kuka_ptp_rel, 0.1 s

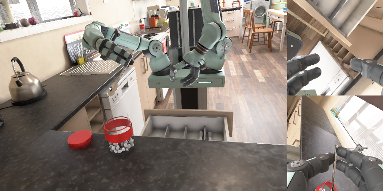R joints 44 46 67 85 -3 31 -26, 784 -126 437, 57 79 -23, 72 -33 61, 0, tips 0 -10 176, 15 10 179, -15 10 177. L joints -58 36 -62 115 41 69 78, 521 13 240, 6 -60 -80, 67 -57 48, 57, tips 0 40 166, 15 -39 167, -15 -39 167. Torso joints 456. Camera 1467 162 622, -86 -31 -41, -28 95 -14

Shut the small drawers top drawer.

R: PTP_REL {A1 -1.98, A2 2.72, A3 -0.22, A4 -3.33, A5 1.59, A6 -0.99, A7 1.50}
L: PTP_REL {A1 0.13, A2 -0.87, A3 0.20, A4 2.10, A5 0.55, A6 -2.97, A7 -3.75}
L: GRIP(57.0)
